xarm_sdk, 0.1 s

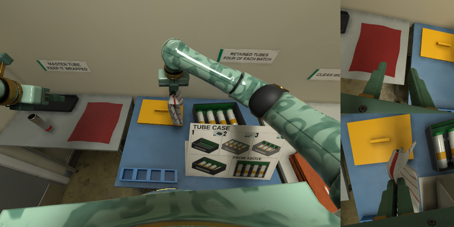R 517 -51 326, 20 -1 -98, -5 -100 0, 4. L 444 366 404, 57 -13 -81, -20 -98 1, 36. Base. Camera 89 -4 765, 58 -5 -81, -8 -100 0
right.set_servo_cartesian([517.3, -51.0, 326.0, -179.8, -11.8, -2.7])
right.set_gripper_position(29)
left.set_servo_cartesian([444.0, 366.1, 404.1, 179.1, -35.4, -11.1])
left.set_gripper_position(278)
base.move(0.0, 0.0, 0.0)

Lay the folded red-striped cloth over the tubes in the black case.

right.set_servo_cartesian([518.0, -51.7, 325.6, -179.7, -11.8, -2.7])
right.set_gripper_position(39)
left.set_servo_cartesian([444.8, 364.9, 404.2, 179.1, -35.4, -11.1])
base.move(22.2, -24.6, 0.1)
